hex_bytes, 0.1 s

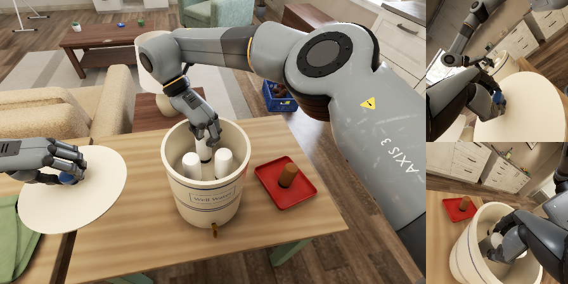R -26 408 379, 1 100 0, 77 -1 -64, 38, tips 17 19 124, 26 74 125, 6 75 124, -13 41 57. L -314 388 237, 26 95 17, -91 30 -28, 25, tips 17 -26 123, 25 -67 125, 6 -67 124, -14 -62 121. Camera 678, 0 76 65, 100 0 0

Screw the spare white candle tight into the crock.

80C80C8017E47FDA8AC1F800800800800800800800800800800800800800800800800800800E54800800800800800800800800800800800800
